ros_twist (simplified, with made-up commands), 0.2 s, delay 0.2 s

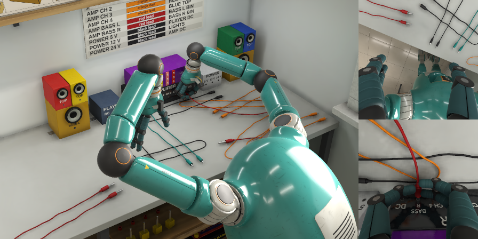R 627 -387 26, 18 -5 -98, 30 95 1, 6, tips 0 -13 129, 12 9 129, -12 11 131. L 372 167 258, 0 0 -100, 0 -100 0, 126, tips 0 75 145, 12 -74 147, -12 -74 147. Base. Camera -491 1220 1231, 48 -67 -56, -81 -59 2

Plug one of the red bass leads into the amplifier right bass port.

right_twist: {linear: {x: 0.019, y: -0.007, z: -0.002}, angular: {x: -0.03, y: -0.06, z: 0.01}}
right_gripper: {position: 0.000}
right_thumb: {thumb_x: 0.000, thumb_y: 0.000, thumb_z: 0.000}
right_index: {index_x: 0.000, index_y: 0.000, index_z: 0.000}
right_middle: {middle_x: 0.000, middle_y: 0.000, middle_z: 0.000}
left_twist: {linear: {x: 0.000, y: 0.000, z: 0.000}, angular: {x: 0.00, y: 0.00, z: 0.00}}
left_gripper: {position: 0.126}
left_thumb: {thumb_x: 0.000, thumb_y: 0.000, thumb_z: 0.000}
left_index: {index_x: 0.000, index_y: 0.000, index_z: 0.000}
left_middle: {middle_x: 0.000, middle_y: 0.000, middle_z: 0.000}
cmd_vel: {linear: {x: 0.000, y: 0.000}, angular: {z: 0.00}}
